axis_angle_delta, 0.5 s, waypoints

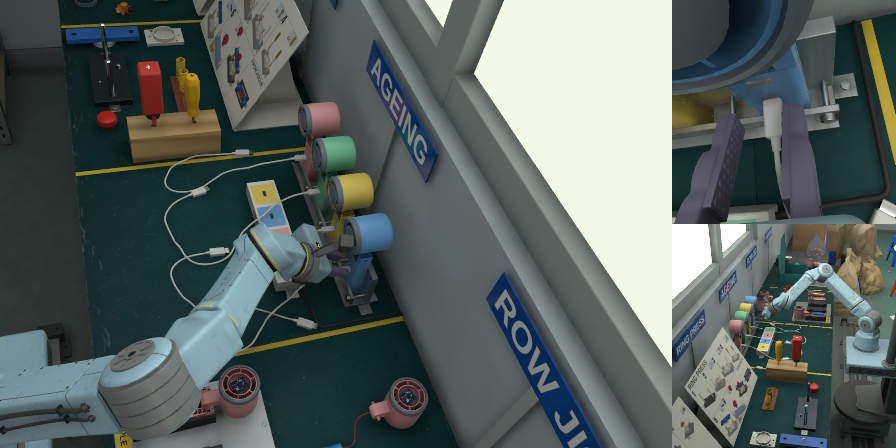R 725 100 85, 83 3 -56, 2 -100 -2, 26. Base. Camera 365 -483 1033, 31 56 -77, 94 -30 16

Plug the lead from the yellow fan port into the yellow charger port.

position: -8.9 2.9 2.4; rotation: 0.83 0.52 0.21 0.3; gripper: 3.0
base: 0.0 0.0 0.0
